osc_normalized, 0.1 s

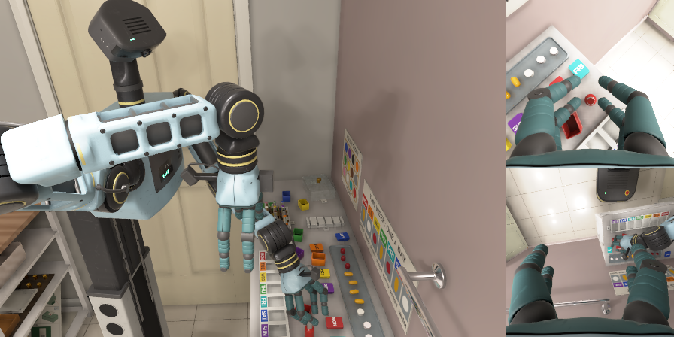R 364 -306 456, 0 0 -100, 0 100 0, 112, tips 19 -66 131, 19 66 131, -19 66 131, -19 -66 131. L 492 -147 89, 46 -34 -82, -60 -80 0, 24, tips 18 19 131, 19 -20 131, -19 -21 131, -19 21 131. Base. Camera 467 -770 831, -15 87 -46, 99 14 -5

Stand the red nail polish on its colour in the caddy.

[0.000, 0.000, 0.000, 0.000, 0.000, 0.000, -1.00, 0.000, 0.000, 0.000, 0.000, 0.000, 0.000, 0.000, 0.000, 0.000, 0.000, 0.000, 0.000, 0.001, -0.001, -0.029, 0.000, 0.000, 0.000, 0.74, 0.000, -0.016, 0.000, 0.000, 0.011, 0.000, 0.000, 0.015, 0.000, 0.000, -0.011, 0.000, 0.000, 0.000, 0.000]
